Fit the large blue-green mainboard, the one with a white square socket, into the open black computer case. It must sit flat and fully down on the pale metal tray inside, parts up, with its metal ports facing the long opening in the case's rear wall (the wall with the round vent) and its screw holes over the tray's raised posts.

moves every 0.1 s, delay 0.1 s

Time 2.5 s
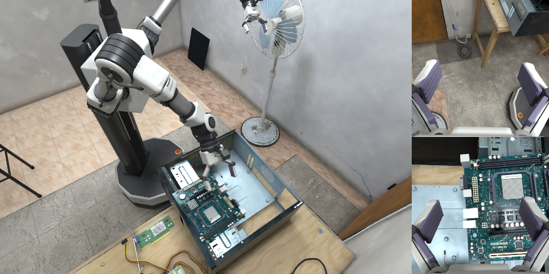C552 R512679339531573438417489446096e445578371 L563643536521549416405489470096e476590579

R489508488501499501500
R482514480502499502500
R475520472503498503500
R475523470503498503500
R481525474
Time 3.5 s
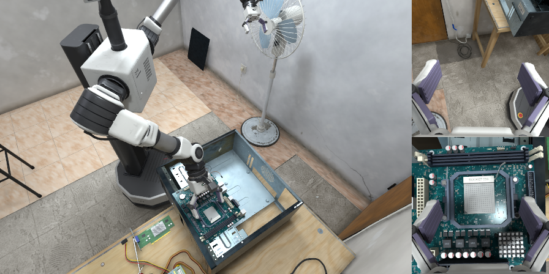C552 R501696322529577442419488443096e433595343 L563643536521549416405489470096e476590579

hold
hold
hold
hold
hold
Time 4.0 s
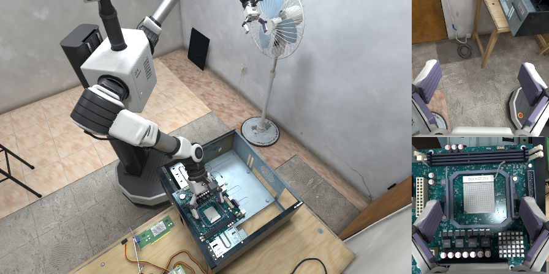C552 R500696322529576442419488443096e433595343 L563643536521549416405489470096e476590579

hold
R498499500500500500474
hold
hold
hold
R500494502
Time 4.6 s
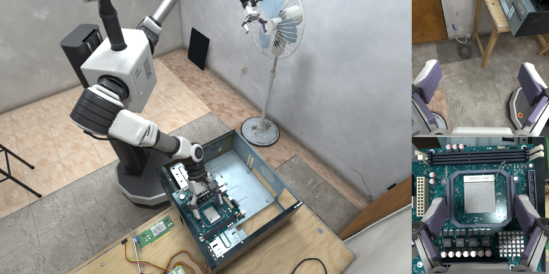C552 R500696322529576442419488443086e433595343 L563643536521549416405490470096e476590579

R503484504501501499500
R512478511502502497500
R525481525502502495500
R536488535502502495500
R541495540502502496500
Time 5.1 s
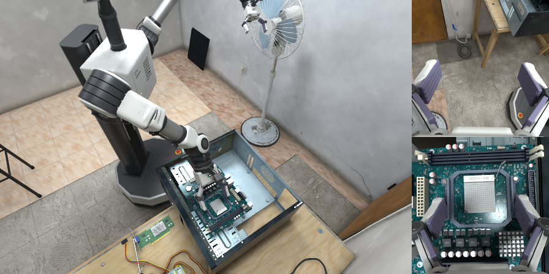C552 R508689329530577443417493445086e438588352 L562642535521550416405490470096e476590579

R541498539503501496500
R540500538503501495500
R535501533502500496500
R527503526
R517503517
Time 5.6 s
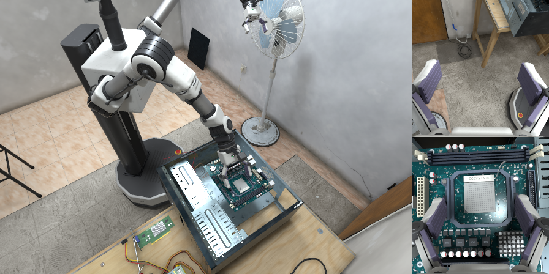C552 R529690349533577444415499448086e461585383 L563643536521549416405490470096e476590579

R507501507
R501499501
R498498499501500499500
hold
R498504499
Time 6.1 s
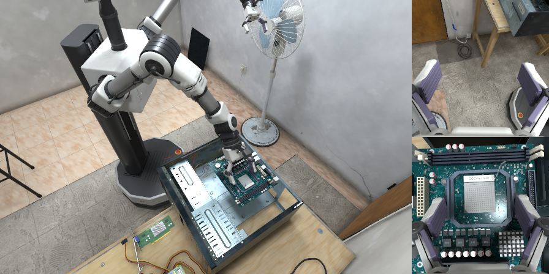C552 R533690352534577445415500447086e465587389 L563643536521549416405490470096e476590580

R498516499
R499530500500500499500
R500541500
R500547501
R500548502
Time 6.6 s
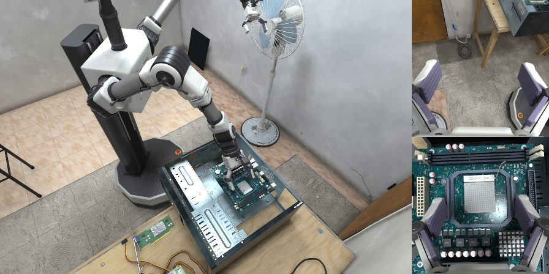C552 R533705352534576445415500448086e471595388 L563643536521549416405489470096e476590579

R501545503
R502542503
R503536504
R506526505
R508515506
